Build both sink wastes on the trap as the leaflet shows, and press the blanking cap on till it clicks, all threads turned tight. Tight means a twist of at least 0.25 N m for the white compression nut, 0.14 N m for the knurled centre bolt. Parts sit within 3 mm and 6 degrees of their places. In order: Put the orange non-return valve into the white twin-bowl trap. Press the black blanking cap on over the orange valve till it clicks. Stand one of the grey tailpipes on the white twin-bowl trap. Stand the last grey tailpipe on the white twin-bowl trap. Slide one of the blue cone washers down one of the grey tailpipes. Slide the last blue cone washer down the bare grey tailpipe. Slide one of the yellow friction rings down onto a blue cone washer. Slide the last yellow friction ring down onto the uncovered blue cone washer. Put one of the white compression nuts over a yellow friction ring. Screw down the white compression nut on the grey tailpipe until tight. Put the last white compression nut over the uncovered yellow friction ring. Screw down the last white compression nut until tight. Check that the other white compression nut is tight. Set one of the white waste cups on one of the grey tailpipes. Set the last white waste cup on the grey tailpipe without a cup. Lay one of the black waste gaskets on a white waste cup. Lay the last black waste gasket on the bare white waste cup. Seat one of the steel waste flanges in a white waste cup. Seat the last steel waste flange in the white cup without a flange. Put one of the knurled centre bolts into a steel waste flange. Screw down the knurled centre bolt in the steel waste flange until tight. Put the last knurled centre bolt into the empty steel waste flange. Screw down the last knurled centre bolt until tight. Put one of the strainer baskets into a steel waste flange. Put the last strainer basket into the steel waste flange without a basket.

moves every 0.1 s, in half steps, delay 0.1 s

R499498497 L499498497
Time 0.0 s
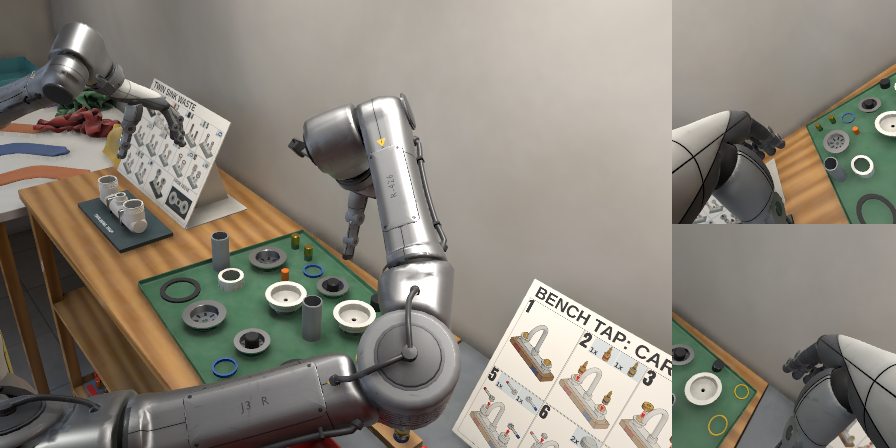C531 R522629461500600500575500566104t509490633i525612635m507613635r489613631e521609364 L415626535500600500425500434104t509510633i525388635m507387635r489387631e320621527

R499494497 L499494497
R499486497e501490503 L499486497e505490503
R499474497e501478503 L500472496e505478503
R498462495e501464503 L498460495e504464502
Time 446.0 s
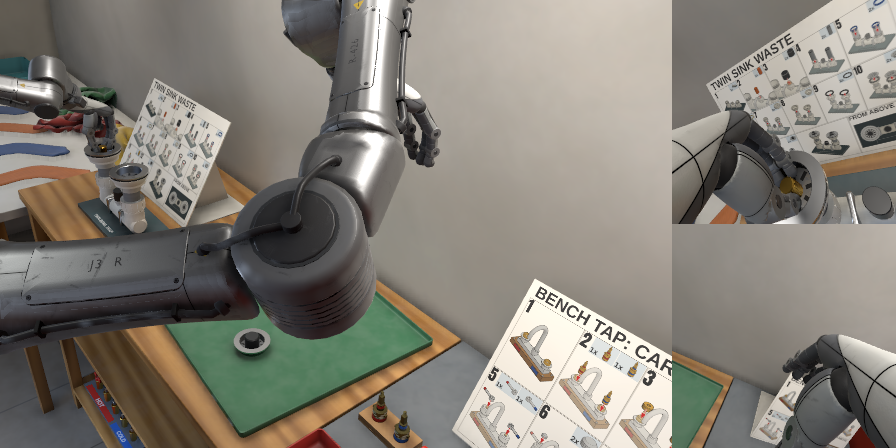C531 R520587444500600500589500545104t509490633i525612635m507613635r489613631e496566350 L361662612500600500452500412016t515469634i526437635m507438636r489457571e281590535

L497498494500542500500i500503500m500499499
L497498496500558500500t501490498i499504498m500506498r500500499e511482508
L496498498500568500500t502480494i498508496m500510496r500500497e515496510
L496498498500572500500t503474491i497512494m499514494r500500497
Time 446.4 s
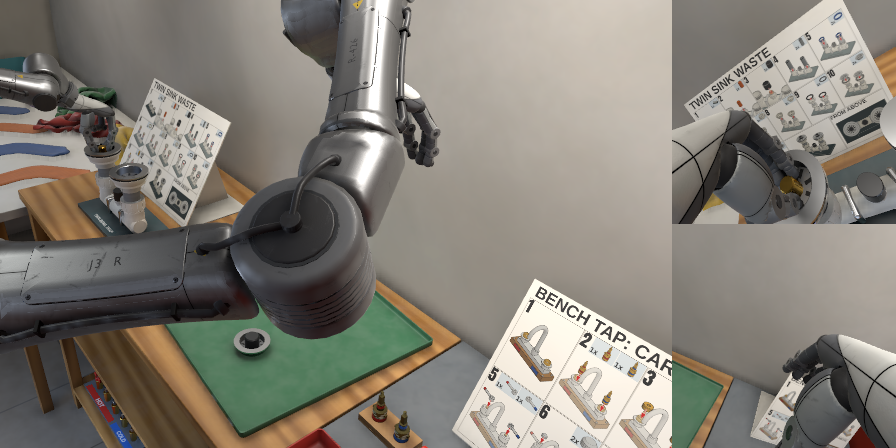C531 R520586444500600500589500545104t509490633i525612635m507613635r489613631e496566350 L361662612500600500430500428014t516468634i526438636m507437635r489457571e282586535

L496496498500576500500t502476491m499512494r500500497e527530522
L497496496500588500500t502477492i497515495r500500497
L499496497500600500500t502478492i497516494m500511495r500500497
L500494496498608499500t501479492r500500497
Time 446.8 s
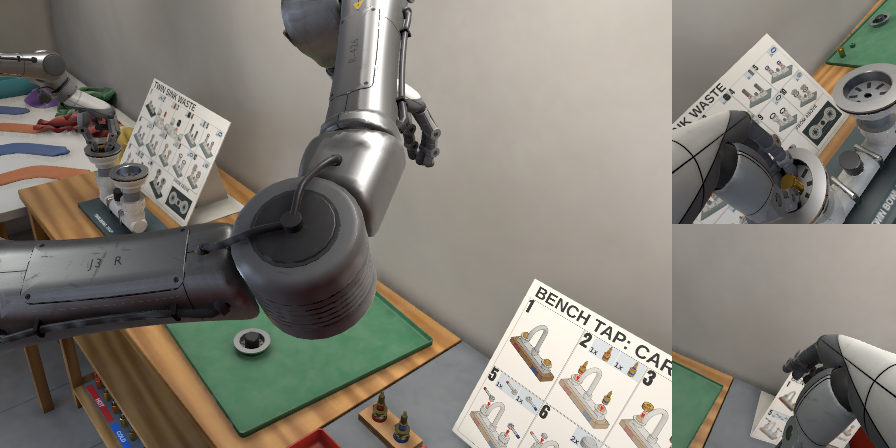C531 R520587444500600500589500545104t509490633i525612635m507613635r489613631e496566350 L361662613500600501403500476009t516463633i526436636m506441634r489457567e287593539

L501494494497608501500t501480493i495518493m500508496r500499497
L500494491499602502500t501479492i495520492m500507496r500499497
L499492490499586502500t501481494m500503499r500499497
L496492491499554502500t501478492i496522491
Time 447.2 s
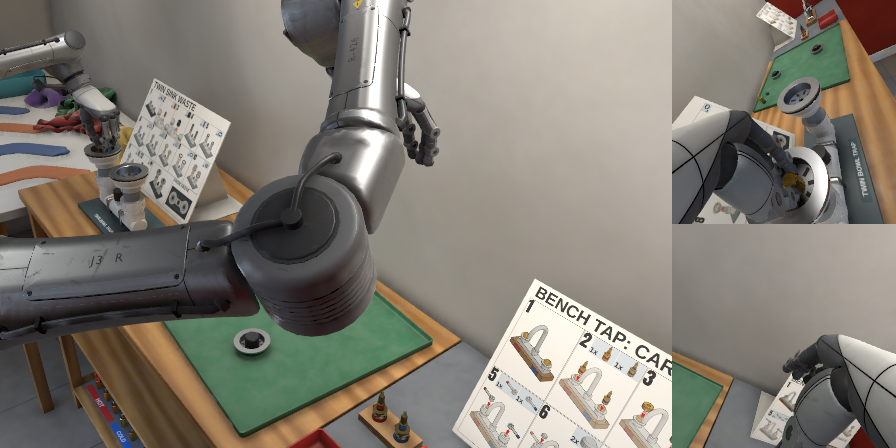C531 R520587445500600500589500545104t509490633i525612635m507613635r489613631e496566350 L361662613501600500413501549005t516463633i526435636m506447632r489456563e307604549

L496492491501522503500t501478492r500499498
Lt501476491i495523491
Lt501476491m500499501r500498499
L499496493500500500500t501476491
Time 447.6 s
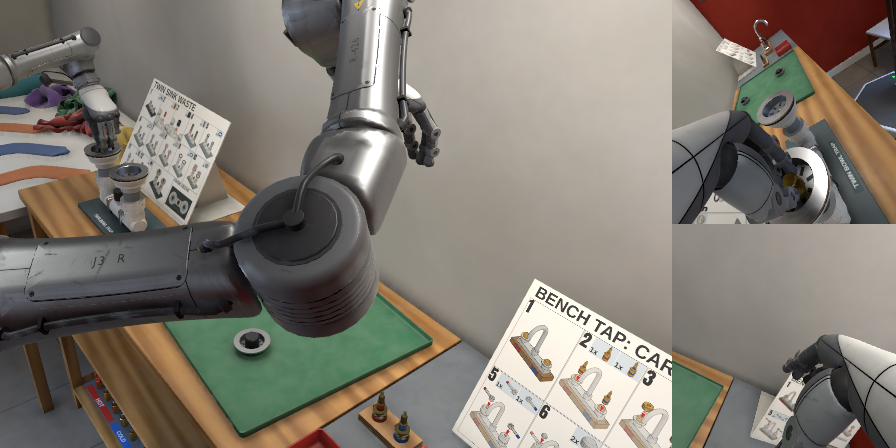C531 R520587444500600500589500545104t509490633i525612635m507613635r489613631e496566349 L361662613501600500428501569005t516463633i525435637m506449632r489455561e316605552

Lt501476491
Lt501476491
Lt501476491m501498501
L498496495500500500500t501476491
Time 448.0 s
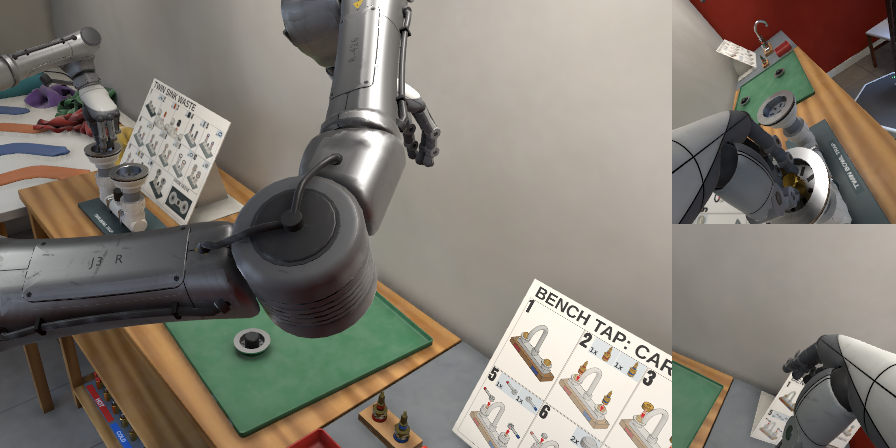C531 R520587444500600500589500545104t509490633i525612635m507613635r489613631e496566349 L362662613501600499428501569004t516463634i527436637m506450632r489453560e316605552

Lt501476491
Lt500476491i495523490m500497501
Lt500476491
Lt500476491m500497502
